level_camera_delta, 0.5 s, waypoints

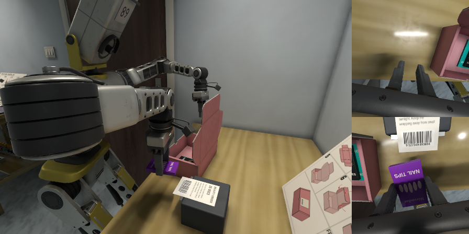R -42 322 453, 0 100 -1, -23 -1 -97, 53. L 135 299 858, 7 98 -19, -46 -13 -88, 24. Base. Camera 436, 0 34 94, 100 1 0

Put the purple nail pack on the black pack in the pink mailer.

R594516651501531499493 B500500500
